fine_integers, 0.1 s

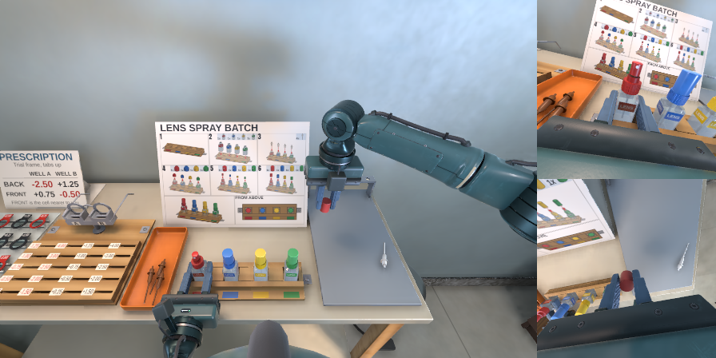R 506 -133 958, -2 0 -100, 1 -100 0, 22. L 402 158 850, 100 1 -8, 1 -100 0, 31. Base. Head 0 40. Camera 114 0 1362, 76 0 -64, 0 -100 0
50610,-13342,95802,-31368,-205,271,2186,40160,15797,84974,-23008,-152,-21250,3117,0,0,0,11,7001

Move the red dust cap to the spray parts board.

51307,-15138,90902,-31397,-183,206,1287,40167,15793,84965,-23017,-159,-21238,2129,-18,-22,1,-7,6998
